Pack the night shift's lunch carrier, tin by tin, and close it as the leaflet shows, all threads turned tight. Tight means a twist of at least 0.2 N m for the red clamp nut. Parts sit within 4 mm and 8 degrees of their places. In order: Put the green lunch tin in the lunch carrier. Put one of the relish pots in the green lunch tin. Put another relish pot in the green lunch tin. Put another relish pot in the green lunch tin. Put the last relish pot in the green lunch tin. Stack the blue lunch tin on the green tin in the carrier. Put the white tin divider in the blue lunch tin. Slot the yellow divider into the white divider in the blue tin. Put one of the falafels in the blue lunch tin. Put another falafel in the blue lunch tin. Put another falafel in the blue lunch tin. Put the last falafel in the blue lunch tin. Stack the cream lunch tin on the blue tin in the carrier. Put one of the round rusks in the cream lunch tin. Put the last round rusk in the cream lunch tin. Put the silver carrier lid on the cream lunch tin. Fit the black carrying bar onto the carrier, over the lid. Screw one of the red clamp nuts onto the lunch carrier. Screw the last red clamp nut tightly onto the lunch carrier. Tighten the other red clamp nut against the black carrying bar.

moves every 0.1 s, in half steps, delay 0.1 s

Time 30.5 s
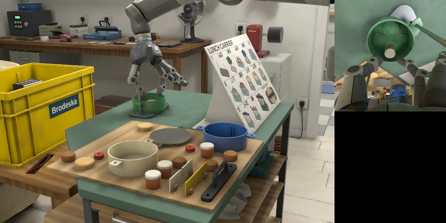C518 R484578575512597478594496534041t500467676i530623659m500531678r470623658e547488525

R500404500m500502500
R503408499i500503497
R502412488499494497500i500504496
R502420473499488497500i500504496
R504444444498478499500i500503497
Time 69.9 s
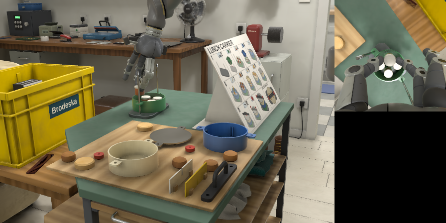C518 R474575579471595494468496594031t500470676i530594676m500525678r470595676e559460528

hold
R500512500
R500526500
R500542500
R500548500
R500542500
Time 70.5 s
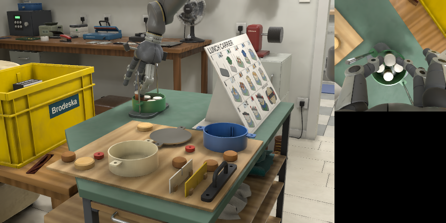C518 R474584579471596494467496594031t500470676i530594676m500525678r470595676e558465529

R500528500502500501500
R500516500
R500510500
hold
R500502500
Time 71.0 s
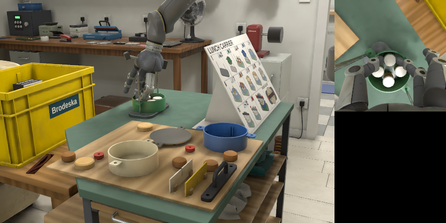C518 R474589579471596495467495594031t500470676i530594676m500525678r470595676e557468530

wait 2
R500498500t500503499m500496499
Rt500500501m500499500
R500496500t500498500m500501500
Rt500497500m500503500
R501496498
Ri500502499r500502499
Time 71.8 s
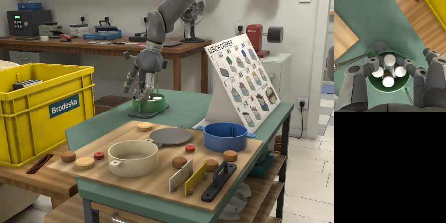C518 R474588579471596495467495594036t500468676i530594676m500527678r470595676e557467530

Rt500500499i500513494m500502500r500512494
R500500500t500501500
Rt500500501
R500494500t500500501i500503498
R500486500
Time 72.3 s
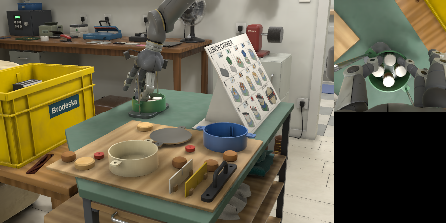C518 R474588579471596495467495594038t500468676i530606671m500529678r470606671e557467530

R500464500i500504497r500505497
R500442500t500496500i500511492m500504500r500511492
R502422501t500488500i500514490m500512500r500513490
R502412501t500480500i500513491m500520500r500512491
R500408500t500474500i500509493m500525500r500508493
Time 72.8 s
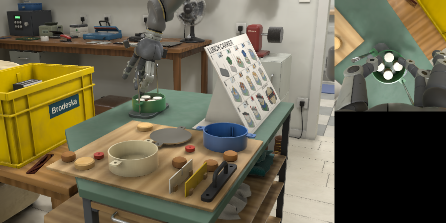C518 R474573579470595495468495594050t500463676i530618663m500536678r470617663e560457527

R499410497t500471500m500528500r500505496
R500418496499498497500t500471499m500528499
R500430489499494497500t500470499m500528500
R504454467501486498500t500473500i500501499m500526500
R507476441501476496500t500483500
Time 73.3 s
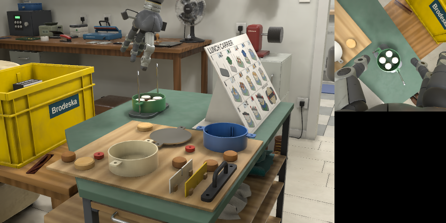C518 R474551577471596494464495593132t500423677i530624658m500578679r470624657e564447521

R511490412503464493500t500493500m500508499
R516496393502454490500t500494499
R525500386503448491500t500496499
R534500385505444493500
R544500388505444491500
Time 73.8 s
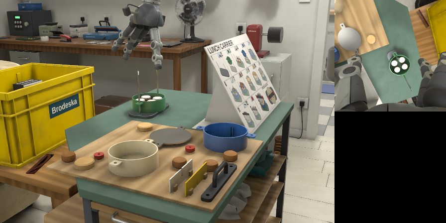C518 R479549550481597488430495571152t500407676i530625657m500590678r470624657e568435511

R549500392505446491500
R555500397505446491500
R563500404507446494500
R570500409507446494500
R577502413508446495500
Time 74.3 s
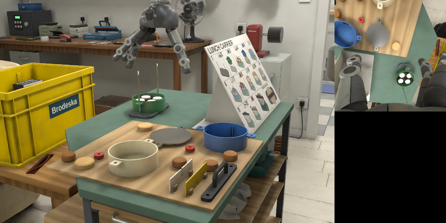C518 R495549522493599488404496526152t500408676i530625657m500591678r470624657e577424500

R584512418508446495500
R591526423508446496500
R593546432507448498500
R595564439509452499500
R592578447507456498500
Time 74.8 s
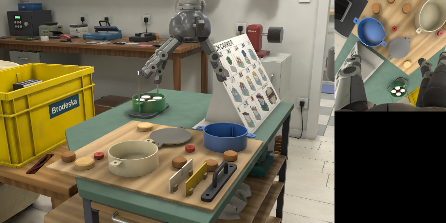C518 R519557501499600495403498475152t500408676i530625657m500591678r470624657e586416492

R586584457506460500500
R566578471504472501500
R544564480502482501500
R521540491
R507520498501498498500
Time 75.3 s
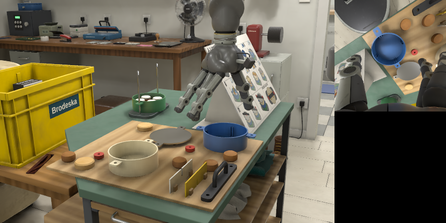C518 R537577492500600499414499448152t500408676i530625657m500591678r470624657e580419491

R502508501
R500502500500500500500
hold
hold
hold
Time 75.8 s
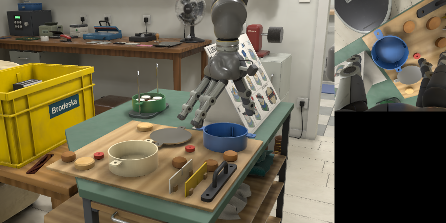C518 R537579492500600500414500448152t500408676i530625657m500591678r470624657e579420491

hold
Ri500495504r500496503
Ri500485511r500485511
Ri500475517r500475517
Ri500473516r500473516
Ri500479512r500479512
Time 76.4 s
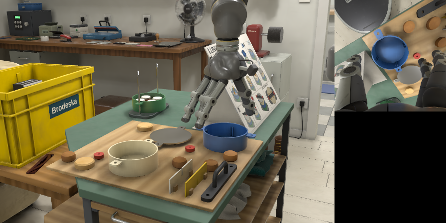C518 R537579492500600500414500448152t500408676i530603672m500591678r470603672e579420491

Rr500488506
hold
hold
R500514500t500504500i500495500m500495500r500495500
R500528500t500510500i500491500m500492500r500491500
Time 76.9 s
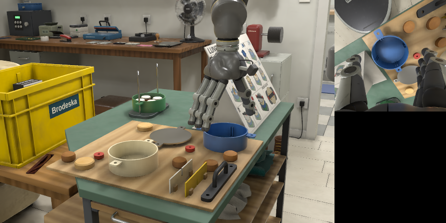C518 R537580492500600500414500448152t500408676i530590679m500589678r470590678e578420491

R500538500t500505502i500497501m500497501r500497501
R500540500t500501499i500499499m500498500r500499499
R500536500502498501500t500502499i500497499m500495500r500496499
R500528500t500502498i500497499m500496499r500497499
R500514500t500503499i500496500m500496500r500496500
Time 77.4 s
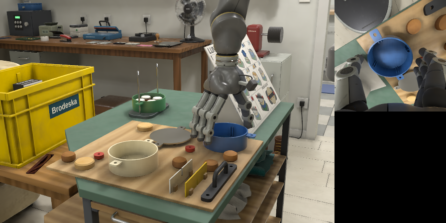C518 R537590492500600500415500448142t500415676i530582678m500580678r470582678e569427491

Rt500502500i500499500m500499500r500499500
Rt500509503i500494502m500495502r500494502
Rt500502500i500497500m500497500r500497500
Rt500509500i500489500m500489500r500489500
Rt500508498i500491499r500490499
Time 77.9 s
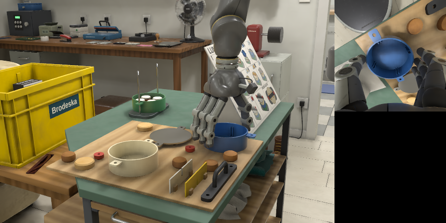C518 R537590492500600500415500448131t500421677i530576679m500575679r470576679e568427491

R500500500t500508499i500490499m500490499r500490499
Rt500507499i500490499m500489499r500489499
Rt500494500i500489500m500502500r500488500
Ri500488500r500489500
Rt500507502i500498501m500495501r500499501
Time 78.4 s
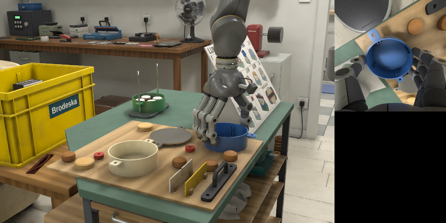C518 R537590492500600500415500448124t500422676i530560678m500570678r470559678e568427491

Rt500521502i500498501m500488501r500499501
Rt500531502i500496501m500484501r500496501
Rt500525501i500492500r500492500
Rt500526500i500486499m500481500r500486499
hold
Ri500486500
Rr500488500
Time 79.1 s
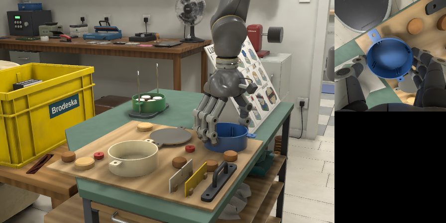C518 R537590492500600500415500448116t500427676i530561678m500567678r470559678e568427491

R500498500
R500490500
R500482500
R495468502500502500500
R483458504500506500500
R457458512500514500500
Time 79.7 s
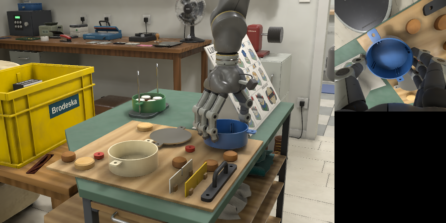C518 R536585492500600501414500449116t500428676i530561678m500567678r470560678e574423491

R431462519498522499500
R405460531498532499500
R391452541500538500500
R389446551500542500500
R395446559500544500500
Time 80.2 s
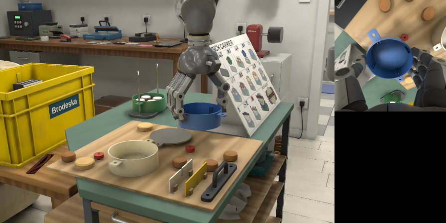C518 R513573500500600500403500474116t500428676i530561678m500567678r470560678e571425493

R405446567499544502500
R415444573501544503500
R428442580502544501500
R438444586502546501500
R450446594501546503500
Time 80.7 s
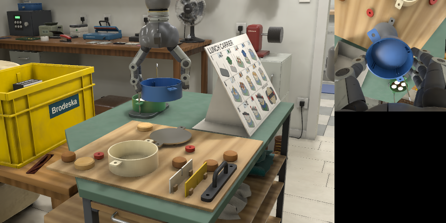C518 R489557520501600500402501518116t500428676i530561678m500567678r470560678e565431496

R463446599499544502500
R475452608499544502500
R483462613502544501500
R496476620502544501500
R505486624501544503500
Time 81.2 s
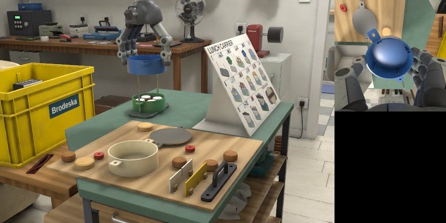C518 R481545549500600500418500558116t500428676i530561678m500567678r470560678e561440506

R517494621501540503500
R521498610500536500500
R518500579500526500500
R513500552502516501500
R508502524
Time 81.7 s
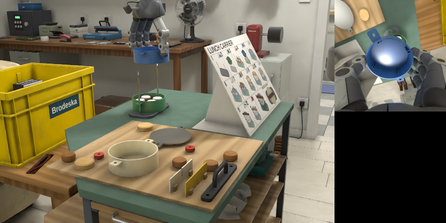C518 R485544577500600499441501581116t500428676i530561678m500567678r470560678e559449518

R504506508
R500506500500500500500
R500502500
hold
hold
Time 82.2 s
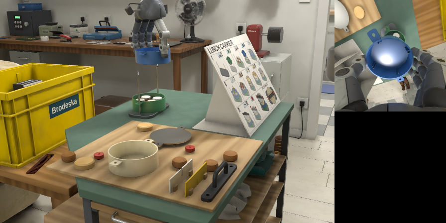C518 R486545580500600500443500582116t500428676i530561678m500567678r470560678e559450518

hold
R485510505502500501500
R474524512
R474540512
R484548509
R492544504
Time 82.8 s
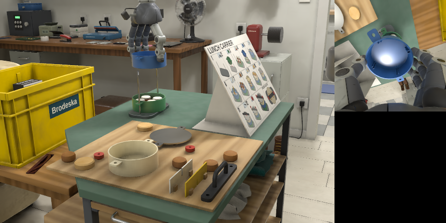C518 R482552582500600501443500582116t500428676i530561678m500567678r470560678e555458521

R498536499
R500524500
R500514500
R500510500
R501508498
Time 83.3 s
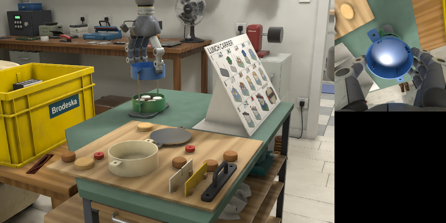C518 R481560582500600501443499582116t500428676i530561678m500567678r470560678e554461522

hold
R500500500
hold
hold
R500504500
R500510500
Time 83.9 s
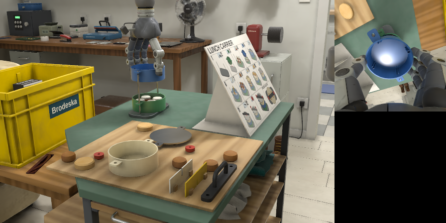C518 R481561582500600501443499582116t500428676i530561678m500567678r470560678e554462522

R500510500
R501508498
R503508499
R500506500
R500504500
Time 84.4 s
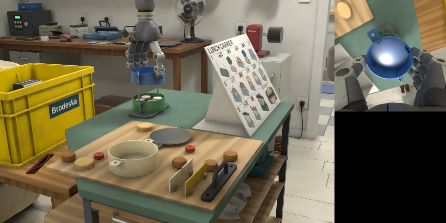C518 R481564582500600501443499582116t500428676i530561678m500567678r470560678e554463522

hold
hold
hold
R500510500
R500522500
R500536500
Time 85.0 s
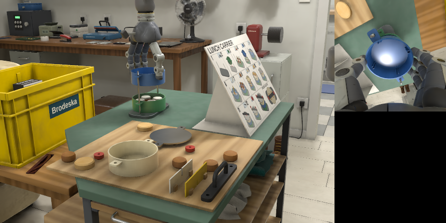C518 R481566582500600501443499582116t500428676i530561678m500567678r470560678e553464523

R500544500
R500546500
R500538500
R500526500
R500514500
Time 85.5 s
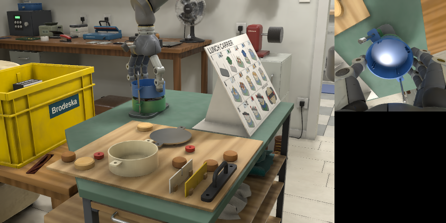C518 R481577582500600501443499582116t500428676i530561678m500567678r470560678e551470524

R500504500
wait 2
Rt500513501i500494500m500490501r500494500
Rt500499500i500499500m500499500r500499500
Rt500499500i500502500m500502500r500502500
Rt500498500i500503500m500503500r500503500
Rt500498500i500504500m500504500r500504500
Rt500494500i500511500m500508500r500511500
Rt500492500i500514500m500510500r500515500
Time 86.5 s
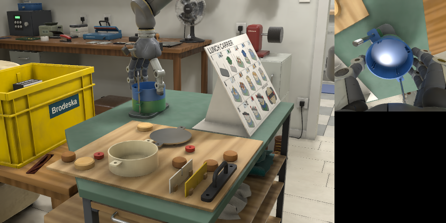C518 R481579582500600501443499582123t500424675i530564678m500570678r470563678e551470524

R500500500t500495500m500506500
Rt500499501
hold
Rt500502501
Rt500501500
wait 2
R500494500
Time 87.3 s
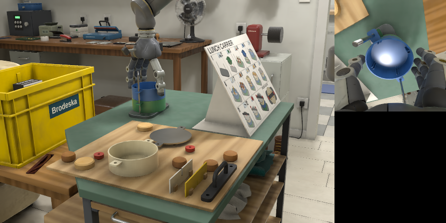C518 R481579582500600501443499582134t500420676i530577678m500578678r470577678e551470524

R500484500
R500462500
R501440498500498500500
R502422494500496500500
R503412486500490500500t500504500i500496500m500496500r500496500
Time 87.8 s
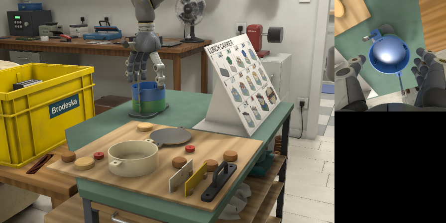C518 R481569582499600501442499582134t500420676i530577678m500578678r470577678e553463522

R506410466500474500500t500512500i500488500m500488500r500488500
R510416440500458500500r500488500
R514436411502438501500t500509500i500488500m500488500r500488500
R519460392502422501500t500506500i500488500m500488500r500488500
R521482380500416500500t500505500i500488500m500488500r500488500
